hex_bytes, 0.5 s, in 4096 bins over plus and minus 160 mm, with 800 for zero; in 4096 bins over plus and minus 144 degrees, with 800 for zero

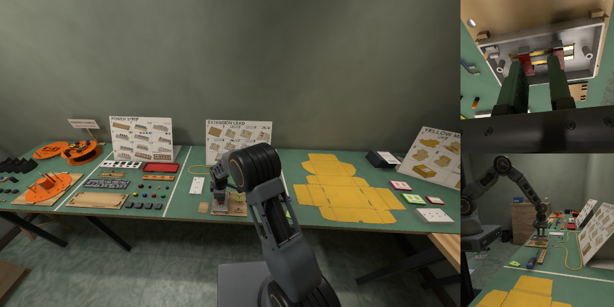R -49 696 458, 0 100 0, -6 0 -100, 25. Base. Camera 745, 0 66 76, 100 0 0

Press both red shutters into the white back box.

85183E891800800800BBA800800800
